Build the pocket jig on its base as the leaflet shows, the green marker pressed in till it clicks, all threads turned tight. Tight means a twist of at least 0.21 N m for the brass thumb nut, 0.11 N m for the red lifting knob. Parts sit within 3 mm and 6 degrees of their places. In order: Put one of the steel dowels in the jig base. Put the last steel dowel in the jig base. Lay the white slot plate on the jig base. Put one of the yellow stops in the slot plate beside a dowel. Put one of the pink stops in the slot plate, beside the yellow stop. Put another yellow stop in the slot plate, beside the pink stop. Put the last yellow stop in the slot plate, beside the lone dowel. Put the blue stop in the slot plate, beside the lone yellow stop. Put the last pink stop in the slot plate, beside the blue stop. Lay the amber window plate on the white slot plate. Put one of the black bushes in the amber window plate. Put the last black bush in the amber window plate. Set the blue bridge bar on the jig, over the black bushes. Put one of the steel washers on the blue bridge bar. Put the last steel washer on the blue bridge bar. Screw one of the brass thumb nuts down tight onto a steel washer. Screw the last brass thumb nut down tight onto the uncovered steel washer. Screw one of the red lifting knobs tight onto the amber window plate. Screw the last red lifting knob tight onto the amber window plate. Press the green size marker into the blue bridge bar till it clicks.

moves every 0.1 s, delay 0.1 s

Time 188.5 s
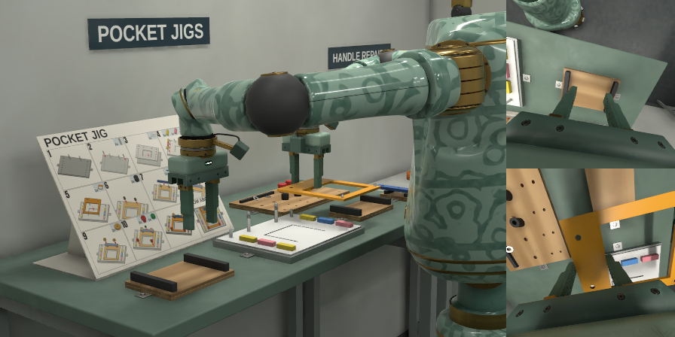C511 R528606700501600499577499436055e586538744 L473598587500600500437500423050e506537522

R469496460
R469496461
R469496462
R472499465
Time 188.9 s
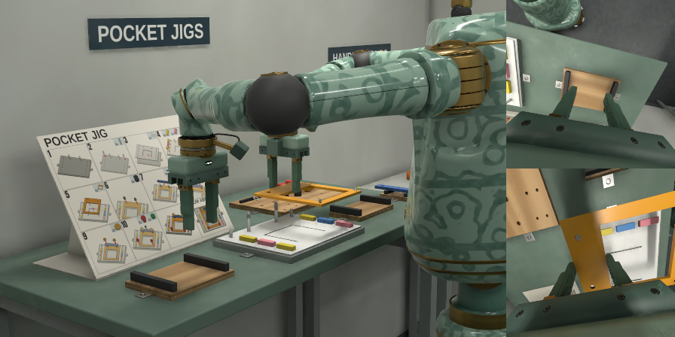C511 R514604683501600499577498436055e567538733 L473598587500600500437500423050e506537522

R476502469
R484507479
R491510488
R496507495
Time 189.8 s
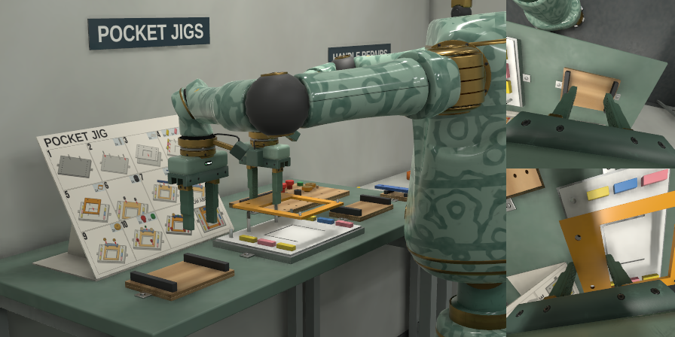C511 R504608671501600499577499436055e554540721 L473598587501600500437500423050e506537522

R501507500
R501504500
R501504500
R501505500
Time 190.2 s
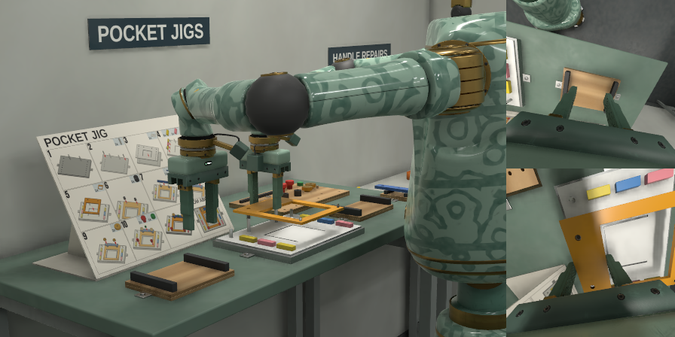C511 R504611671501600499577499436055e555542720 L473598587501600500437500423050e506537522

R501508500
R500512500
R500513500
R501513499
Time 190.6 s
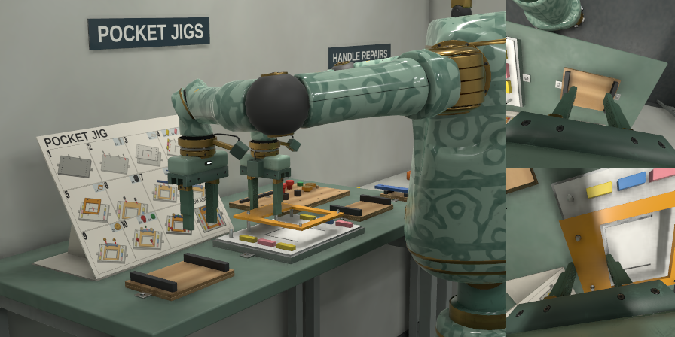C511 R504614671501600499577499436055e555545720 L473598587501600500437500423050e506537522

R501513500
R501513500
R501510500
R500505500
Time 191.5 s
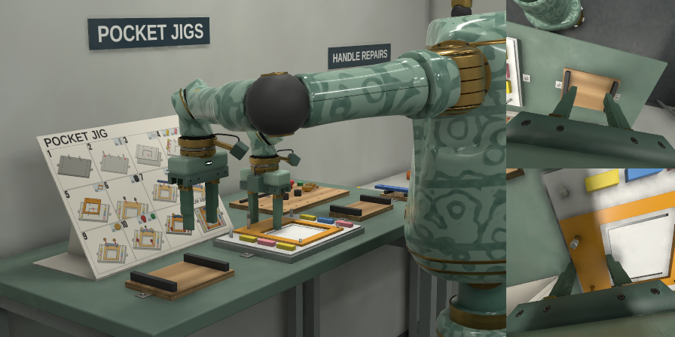C511 R504622671501600499577499436055e555549719 L473598587501600500437500423050e506537522

hold
hold
R500499500
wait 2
R501497500
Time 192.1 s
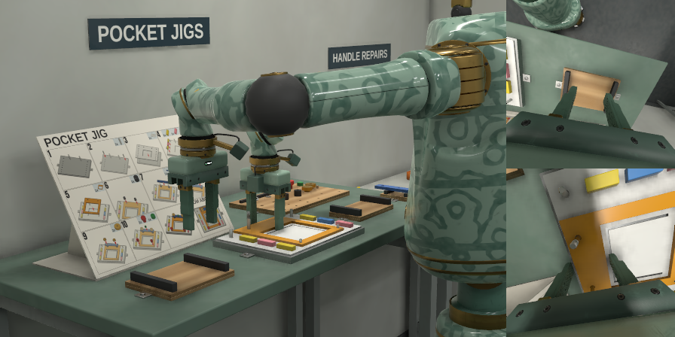C511 R504622671501600499577499436066e555549719 L473598587501600500437500423050e506537522

R501487500500499500500
R500476501500498500500
R501464505500496500500
R503459512500496500500
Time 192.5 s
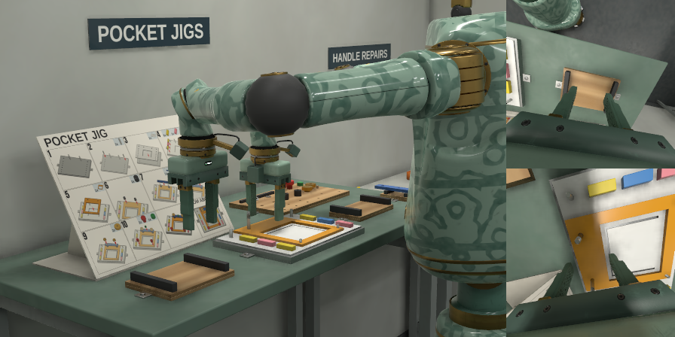C511 R505615671501600499578499438066e555546720 L473598587501600500437500423050e506537522

R506466527500496500500
R508479541500495500500
R509489549500495500500
R510495550500496500500
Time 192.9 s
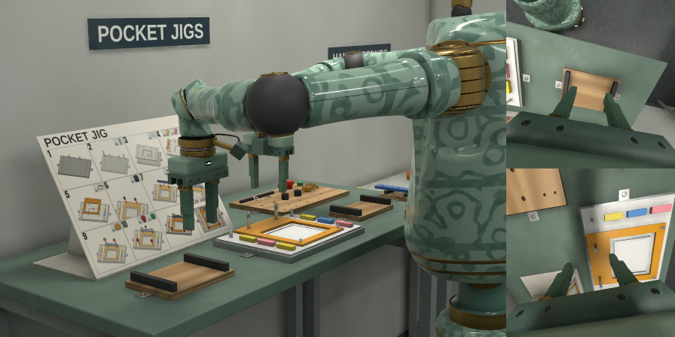C511 R507603685500600499582499443066e561538728 L473598587501600500437500423050e507537522

R510498551500496499500
R510500551500495499500
R510500551500495500500
R510500551501496500500
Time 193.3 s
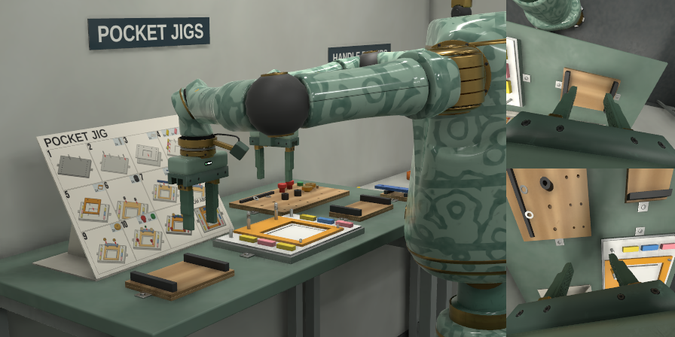C511 R511602707500600498586499449066e574538738 L473598587501600500437500423050e507537522

R510500551501496500500
R510501551500495500500
R511504550500495500500
R510507548500496500500
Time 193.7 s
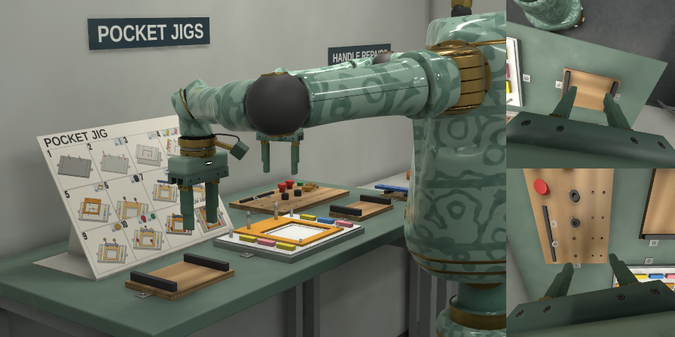C511 R515602729500600498590499456066e584539743 L473598587501600500437500423050e506537522

R508519538501496500500
R505529525501496500500
R503531513501496500500e500510498
R501524505500497501500
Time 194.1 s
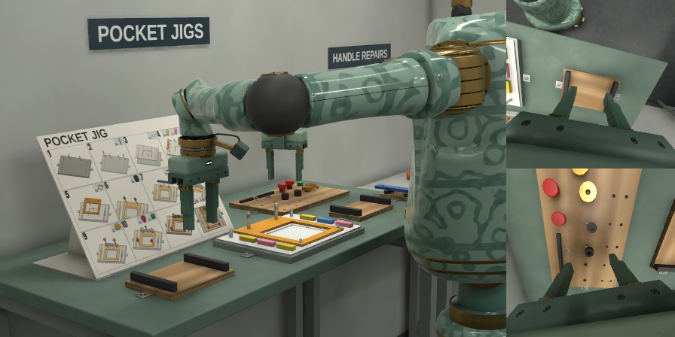C511 R518612744500600498592499461066e589543745 L473598587501600500437500423050e506537522

R501513501
R500504499
hold
hold
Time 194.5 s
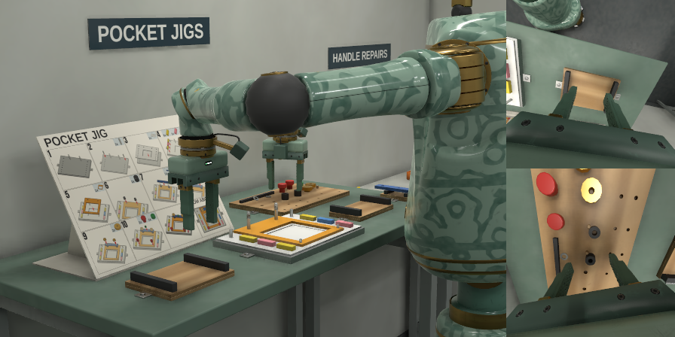C511 R518617744499600498593500463066e589545744 L473598587501600500437500423050e507536522

hold
hold
R501499500500500500465
hold
hold
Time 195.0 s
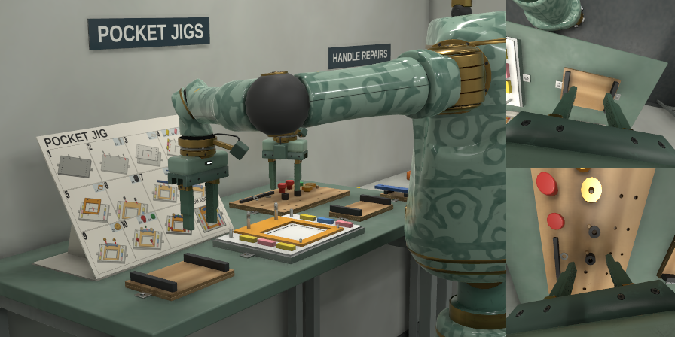C511 R518617744499600498593500463039e589545744 L473598587501600500437500423050e507536522

hold
R500503500
R500508500
R500511500
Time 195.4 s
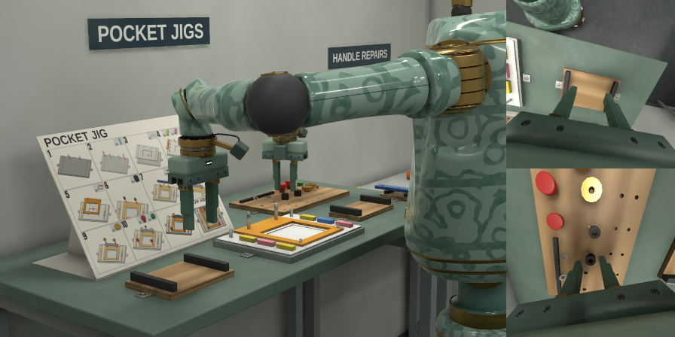C511 R518618744499600498593500463031e588545744 L473598587501600500437500423050e507536522

R501510500
R501507499
hold
hold
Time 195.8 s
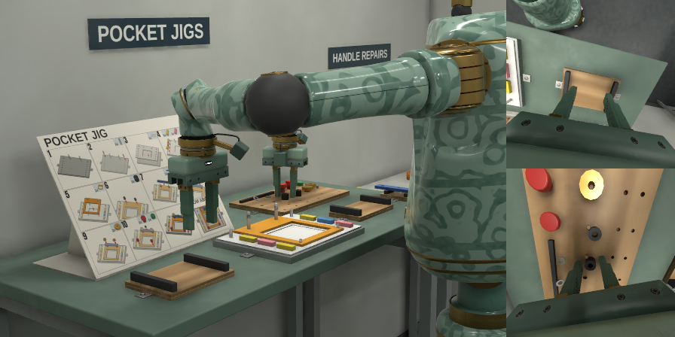C511 R518622744499600498593500463031e588547743 L473598587501600500437500423050e507536522

hold
R500499500501500500469
hold
hold
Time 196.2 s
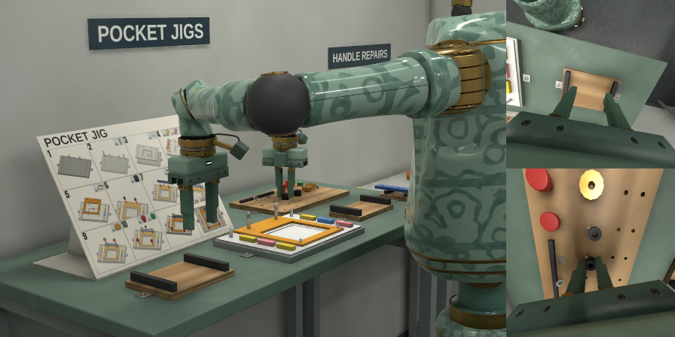C511 R518622744499600499593500463018e588547743 L473598587501600500437500423050e507536522

R501500500
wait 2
R500493498
R499482495
R496476483
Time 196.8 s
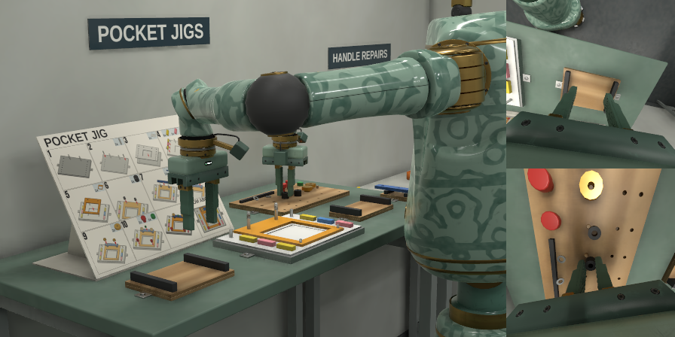C511 R518620744499600499593500463018e588547743 L473598587501600500437500423050e507536522

R491478467
R487484454
R485488449
R485490448
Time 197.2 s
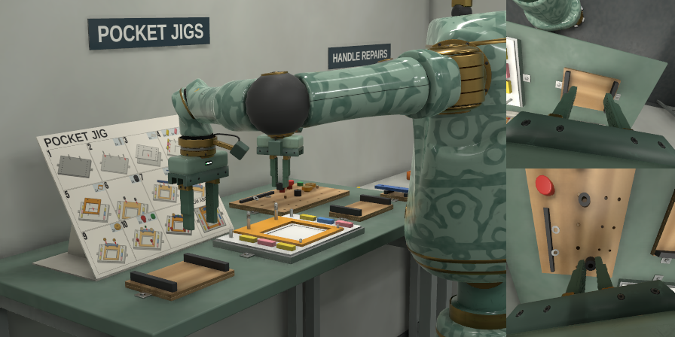C511 R514611728499600499593500463018e585544743 L473598587501600500437500423050e507536522

R486491448499500500500e473494487
R485491447
R485491447
R485492446
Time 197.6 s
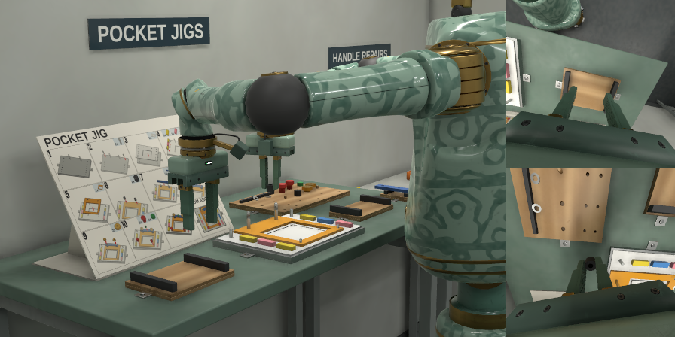C511 R507608706500600499593500463018e573542737 L473598587501600500437500423050e506537522

R486492447
R486492447
R485493447
R486494449
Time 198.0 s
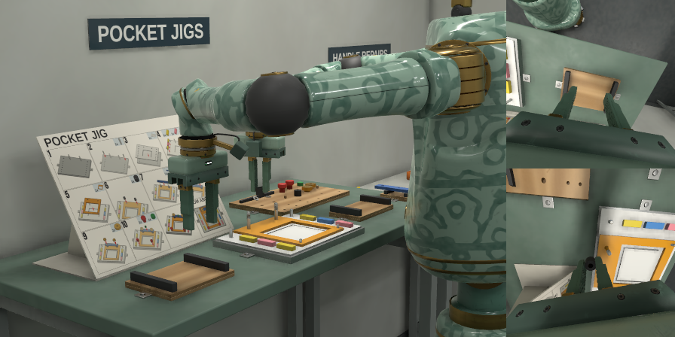C511 R501605683500600499593499463018e560540727 L473598587500600500437500423050e506537522

R487496453
R490502462
R494508475
R497509487
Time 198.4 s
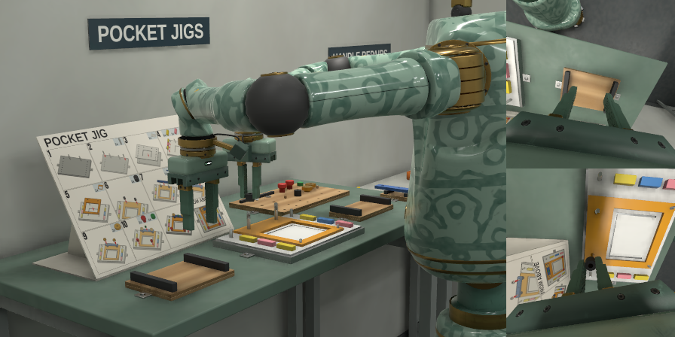C511 R495604664501600499593499463018e549540713 L473598587501600500437500423050e506536522

R499505495
hold
hold
hold
R500503501
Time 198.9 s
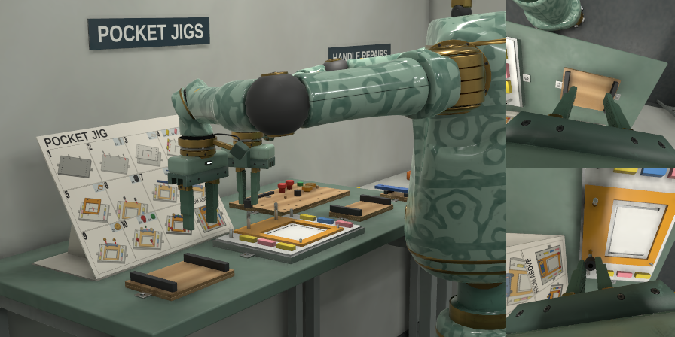C511 R495607662500600498593499463018e548542710 L473598587501600500437500423050e507537522

R500506501
R501507500
R501505500
R500504500
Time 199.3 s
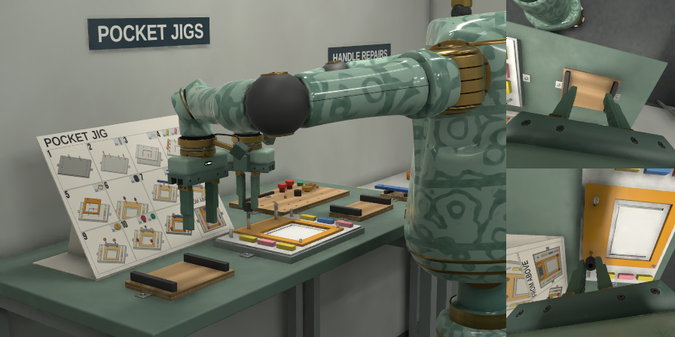C511 R495609663500600498593499463018e548543710 L473598587501600500437500423050e507537522

R500505500
R501508500
R501510500
R501511499
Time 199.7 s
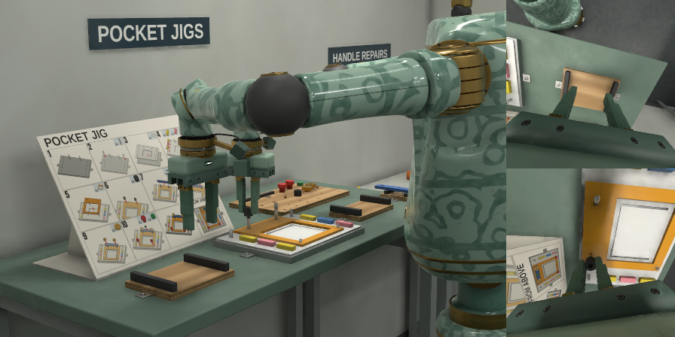C511 R495612663500600498593499463018e548545710 L473598587501600500437500423050e507537522

R500511499
R500511500
R501511500
R501509500
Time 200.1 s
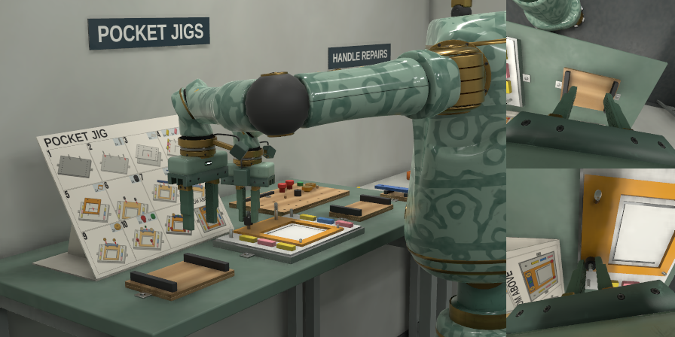C511 R495617663501600498593499463018e548548709 L473598587501600500437500423050e507537522

R500505500
R500502500
hold
hold
R501500500500500500513
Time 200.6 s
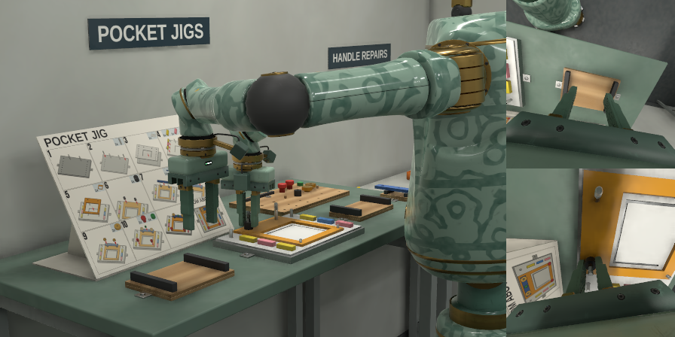C511 R495619662500600498593499463018e548549709 L473598587500600500437500423050e507537522

hold
hold
R500497501
R500486501500499500500
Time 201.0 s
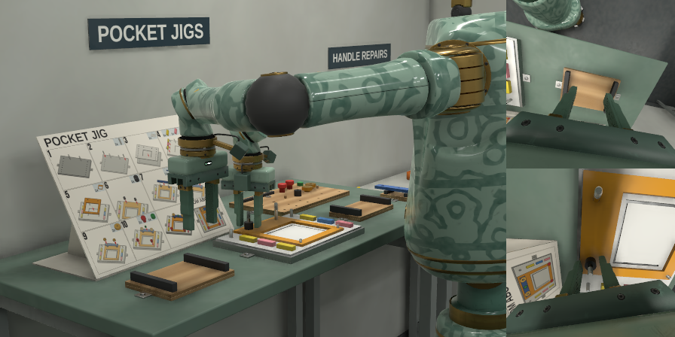C511 R495619662500600498593499463031e548549709 L473598587501600500437500423050e507537522

R501474503500498500500
R505465512500497500500
R509464524500496500500
R514476538500496500500
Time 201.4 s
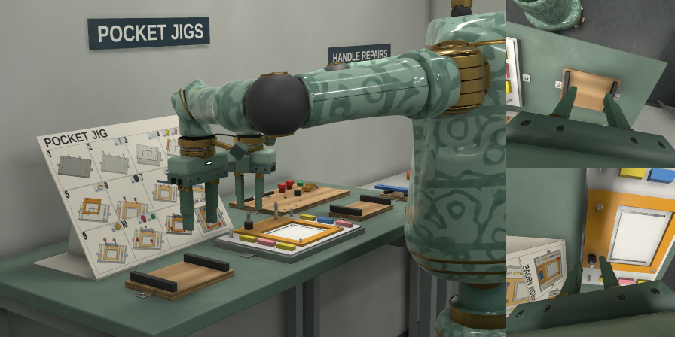C511 R496608666500600498594499466031e549544712 L473598587501600500437500423050e507537522

R517490548500496500500
R518496552500496499500
R519498553500496499500
R519499552500496499500
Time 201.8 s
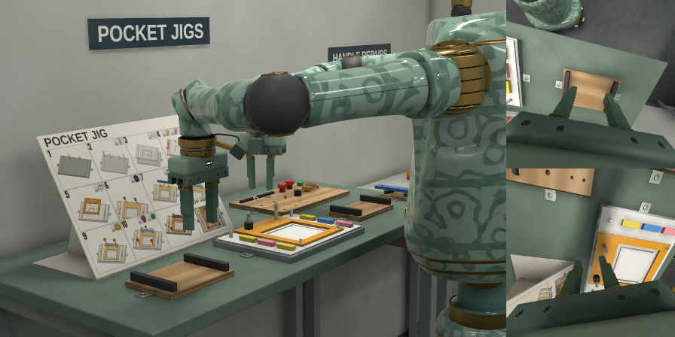C511 R503603686500600498596500472031e560540726 L473598587501600500437500423050e507537522

R519500552501496500500
R519500552501496500500
R519500552500496499500
R519499552500496499500
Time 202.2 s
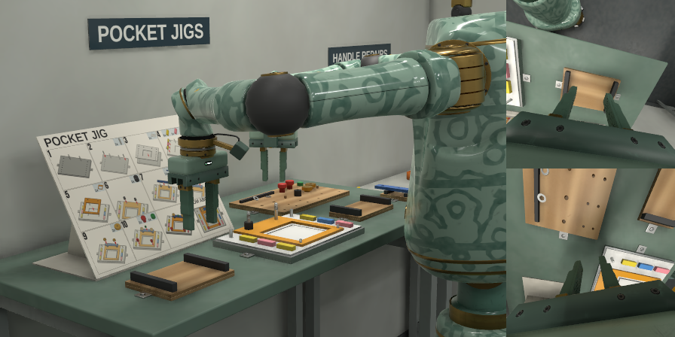C511 R511603709500600498598500478031e575541738 L473598587501600500437500423050e507537522

R519499552501496500500
R519500552501496500500
R519501552500496500500
R519502552500496500500
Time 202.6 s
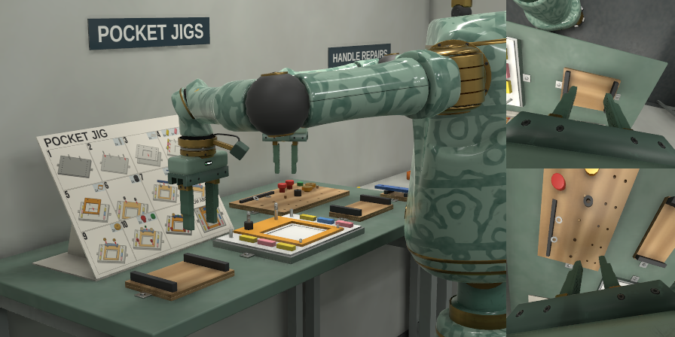C511 R519603732500600498599500484031e588541745 L473598587501600500437500423050e507537522

R518505549500496500500e520498506
R515516541501496500500
R511527530501496500500
R506530517500496500500
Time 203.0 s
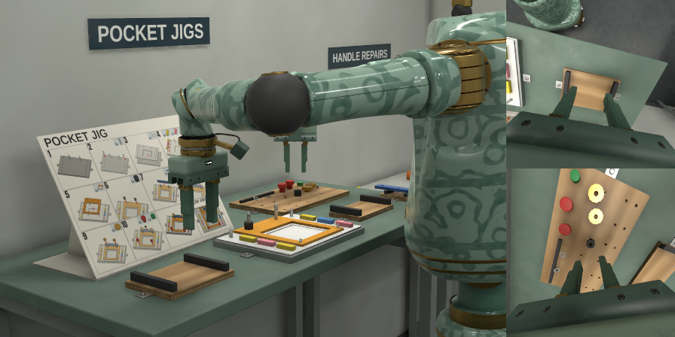C511 R526608751500600498600500490031e597541747 L473598587500600500437500423050e507536522

R502525506
R501514501501499500500
hold
hold
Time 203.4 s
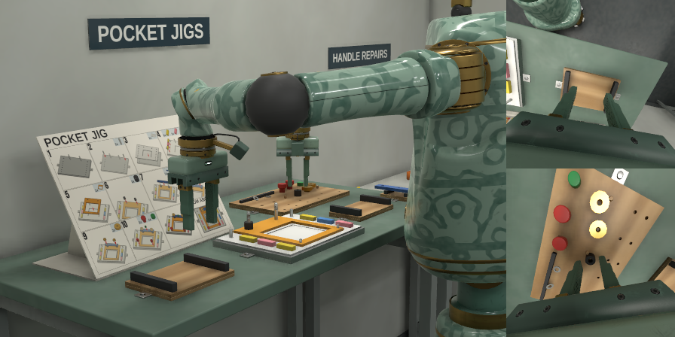C511 R527617754500600499600500493031e597545747 L473598587501600500437500423050e507536522

hold
R500505500
R500511500
R500512499
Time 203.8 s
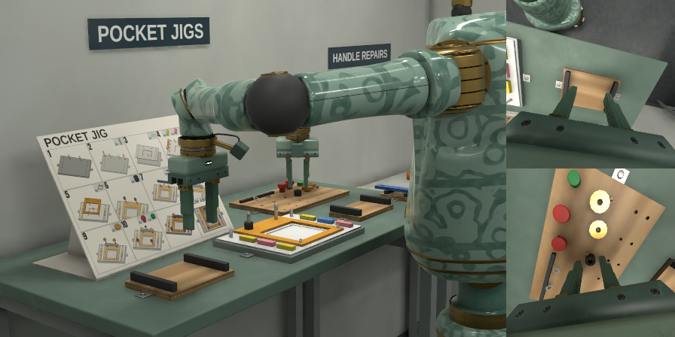C511 R527618754500600499600500493031e597545746 L473598587500600500437500423050e507536522

R500509499
R500505500
hold
hold
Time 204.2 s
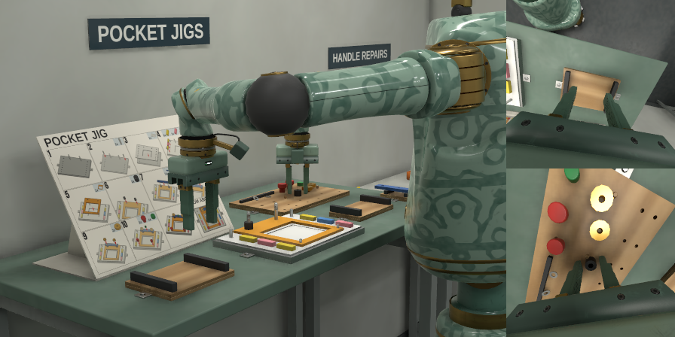C511 R527622754500600499600500493031e596547746 L473598587501600500437500423050e507536522

hold
R501499500500500500469
hold
hold
hold
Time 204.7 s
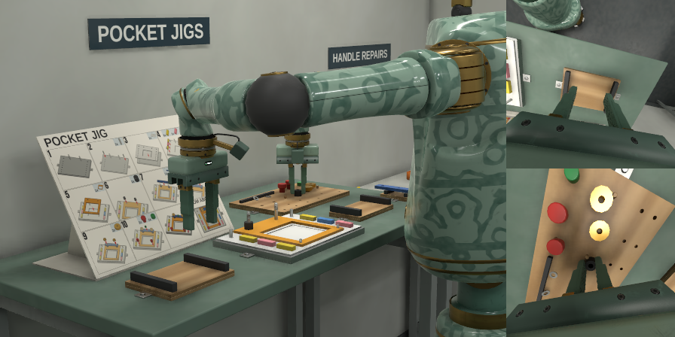C511 R527622754500600499600500493018e596547746 L473598587501600500437500423050e507536522

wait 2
R500493498
R499482494
R496476483
R492478466
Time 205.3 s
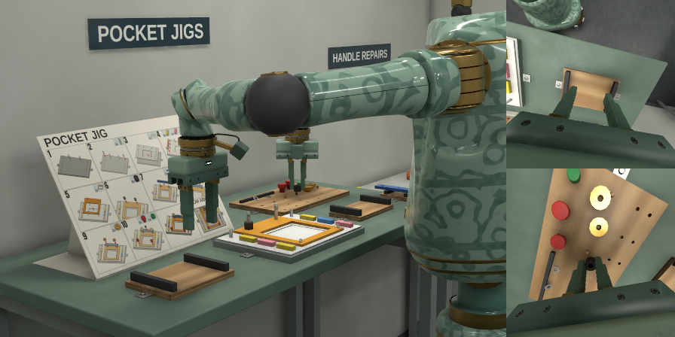C511 R527617752500600499600500493018e596546746 L473598587501600500437500423050e507536522

R489483453
R488487448
R488488446e481494495
R489489445
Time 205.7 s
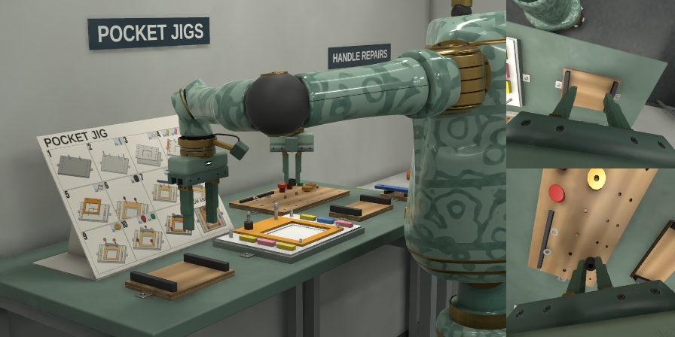C511 R522610732500600499600500493018e593544746 L473598587501600500437500423050e507536522

R489490446
R488491446
R488491445
R489492445
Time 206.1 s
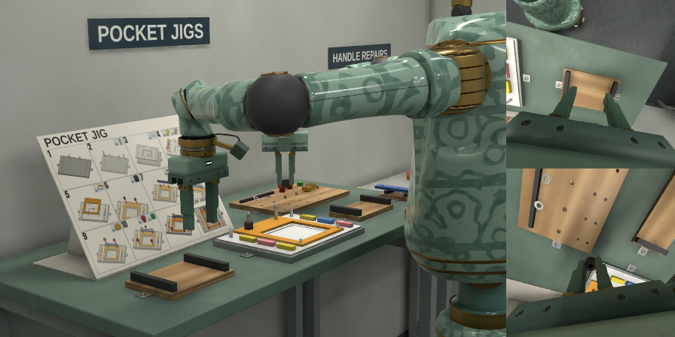C511 R517606709500600499600499493018e582542742 L473598587501600500437500423050e506536522

R489493448
R489495451
R491501461
R495508474
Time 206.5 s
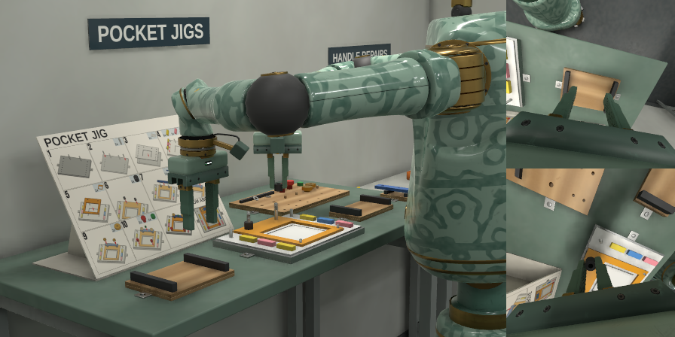C511 R512604687501600499600499493018e568541734 L473598587501600500437500423050e506536522

R498509486
R499504495
hold
hold
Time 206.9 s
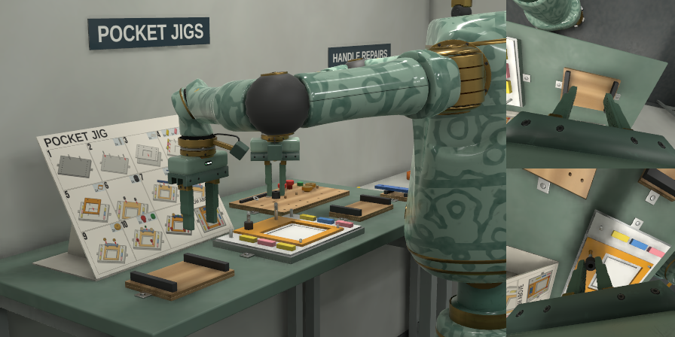C511 R511606682501600499600499493018e564543730 L473598587501600500437500423050e506537522

R501504500
R501507500
R501507500
R500504500
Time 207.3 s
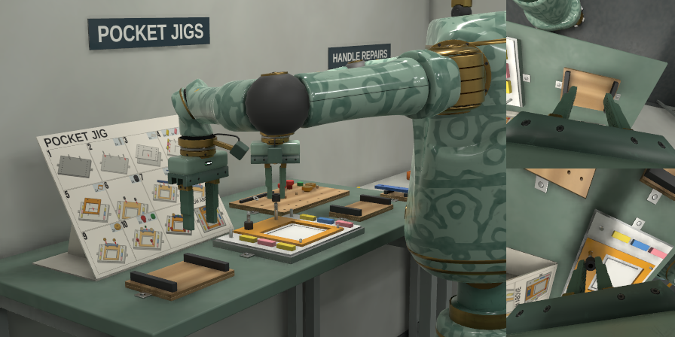C511 R511608682501600498600499493018e564544730 L473598587501600500437500423050e507537522

R500504500
R501505500
R501508500
R501510500
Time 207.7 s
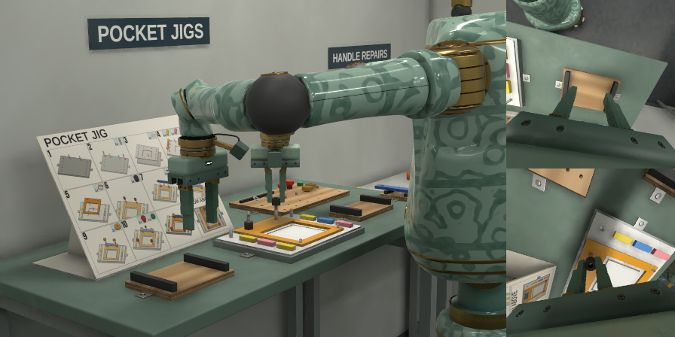C511 R511611682501600499600499493018e564545729 L473598587501600500437500423050e507537522

R501511499
R500511499
R500515500
R501519500 L499501500
